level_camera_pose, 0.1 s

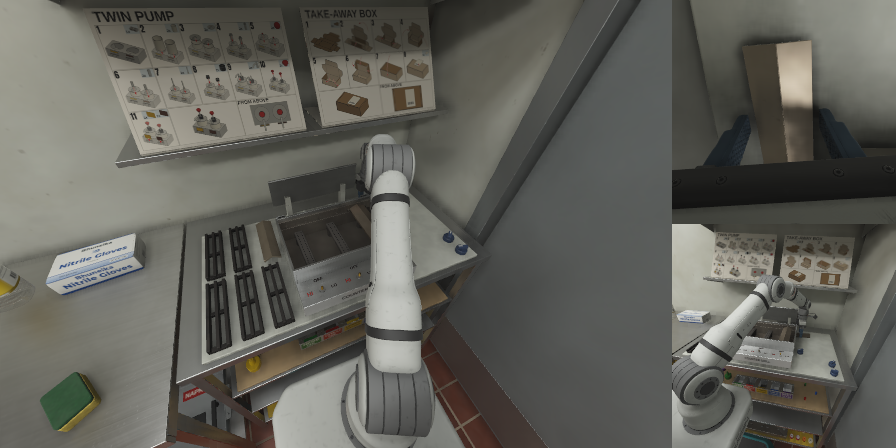R 126 612 782, 0 100 0, 47 0 -88, 70. Base. Camera 1542, 0 68 73, 100 0 0
R531653446500600500547500412070 B500500500

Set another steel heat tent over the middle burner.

R531654445
